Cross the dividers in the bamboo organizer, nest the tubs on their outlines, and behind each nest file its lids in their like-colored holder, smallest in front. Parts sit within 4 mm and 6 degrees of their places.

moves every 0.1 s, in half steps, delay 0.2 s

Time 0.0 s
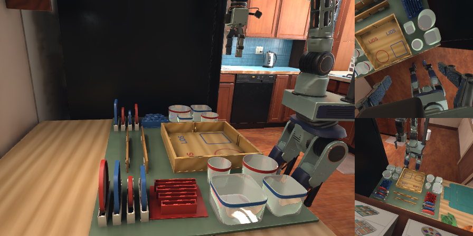C518 R560512507500600500494500600138e647427519

hold
B502502501
B506506503
B511513506
B516519509
B521525512
B524529514
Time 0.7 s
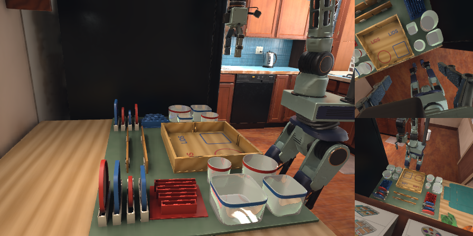C518 R557512500500600500492500600138e643427513

B527533515
B529534516
B530535517
B529535517
B527532515
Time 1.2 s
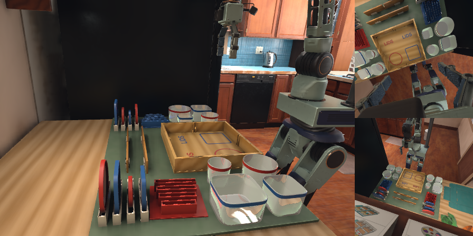C518 R545512475500600500486500599138e630427493

B525529514
B522526512
B517521510
B512515507
B507508504
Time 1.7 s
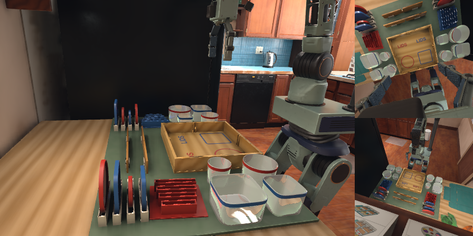C518 R536512452500600500481500598138e620428475

hold
hold
hold
hold
hold
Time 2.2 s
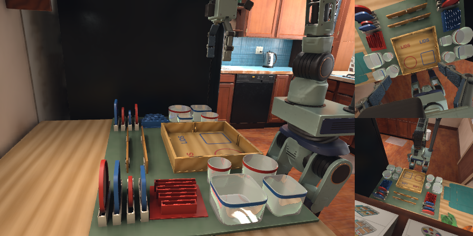C518 R535512449500600500480500598138e619427472

R482512500500490500460
R462528501500478500460
R437548502500464500460
R419560501500454502460
R407568501499446504460
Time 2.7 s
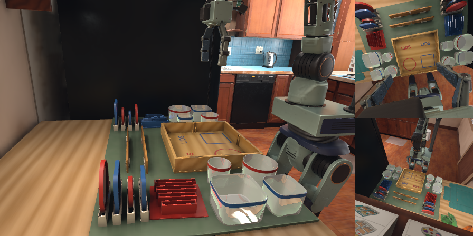C518 R527518449500600500465500594119e611429469

R403572501499442504460
R401574501499442504460
R401574501501442504460
R401574501501442504461
R401572501499442504500
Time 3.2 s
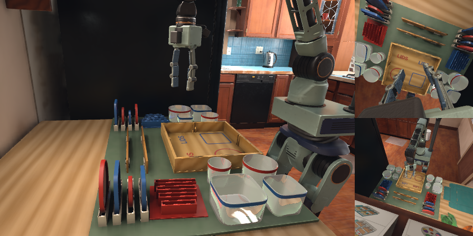C518 R501538450499600500422499563047e585441463

R401572503499442506500
R401574503501442506500
R401574501501442506500
R403576499501446504500
R411578502501450504500
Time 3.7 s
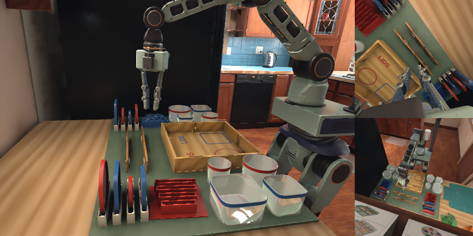C518 R472560450497600499400497507022e560463464

R425578502499458504500
R454564500499472506500
R478548499499488504500
R492522497499496504500
hold
